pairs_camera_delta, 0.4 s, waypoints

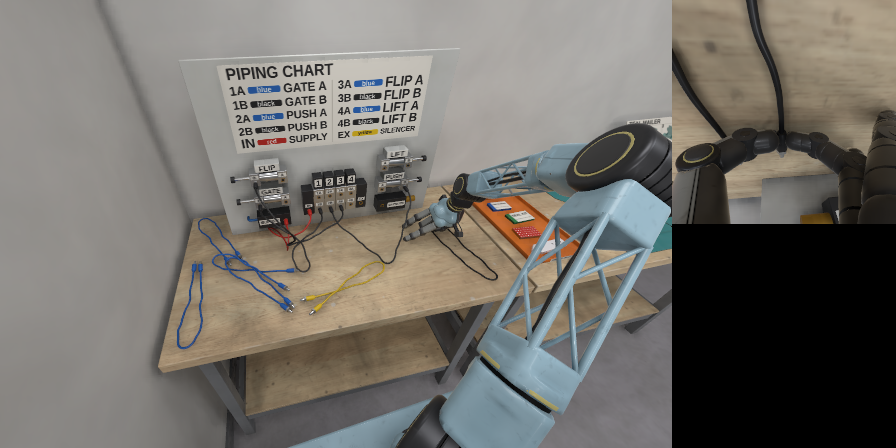R 373 24 1126, -17 49 85, -97 6 -23, 6, tips 0 -18 157, 30 115 165, 0 12 160, -30 98 175. Base. Head -16 40. Camera 749, 0 -77 -64

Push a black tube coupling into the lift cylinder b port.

position x=+1 y=-6 z=-5 rotation rx=+0.3 ry=+0.6 rz=-0.5 grip=-6 thumb thumb_x=+0 thumb_y=+16 thumb_z=-9 index index_x=+0 index_y=-7 index_z=+5 middle middle_x=+0 middle_y=-27 middle_z=-19 ring ring_x=+0 ring_y=-4 ring_z=+1 | base forward=+0 left=+0 turn_left=+0.0
